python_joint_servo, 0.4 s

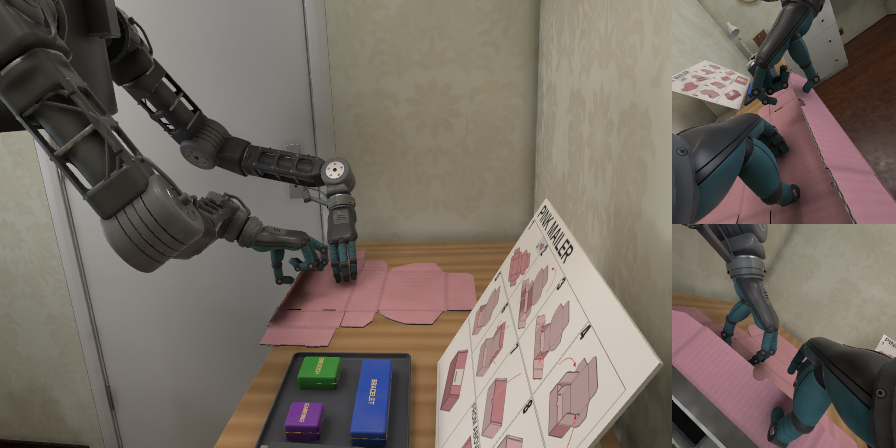R joints 33 16 -93 96 -24 -86 100, 407 38 866, 32 -1 -95, 94 -8 32, 35, tips 16 12 111, 15 81 111, 6 43 74, -10 40 66. L joints 25 27 -42 74 76 -67 -82, 485 126 836, 4 -5 -100, 11 99 -4, 49, tips 15 -14 124, 22 -78 126, 4 -79 125, -12 -80 122. Torso joints 658. Base. Camera 397 -1003 1283, 7 96 -28, 99 -10 -7
right.servo_j([0.569, 0.278, -1.626, 1.683, -0.415, -1.498, 1.742])
right.gripper.move(0.035)
right.move_thumb(0.016, 0.012, 0.111)
right.move_index(0.015, 0.081, 0.111)
right.move_middle(0.006, 0.043, 0.074)
right.move_ring(-0.010, 0.040, 0.066)
left.servo_j([0.444, 0.469, -0.732, 1.293, 1.328, -1.170, -1.423])
left.gripper.move(0.049)
left.move_thumb(0.015, -0.014, 0.124)
left.move_index(0.022, -0.078, 0.126)
left.move_middle(0.004, -0.079, 0.125)
left.move_ring(-0.012, -0.080, 0.122)
torso.move(0.658)
base.move(0.000, 0.000, 0.000)

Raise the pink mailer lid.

right.servo_j([0.546, 0.328, -1.634, 1.957, -0.374, -1.701, 1.664])
right.gripper.move(0.034)
right.move_thumb(0.016, 0.013, 0.111)
right.move_middle(0.006, 0.044, 0.075)
left.servo_j([0.431, 0.463, -0.752, 1.276, 1.291, -1.145, -1.417])
left.gripper.move(0.053)
left.move_thumb(0.022, -0.012, 0.125)
left.move_index(0.020, -0.082, 0.127)
left.move_middle(0.004, -0.079, 0.126)
torso.move(0.657)
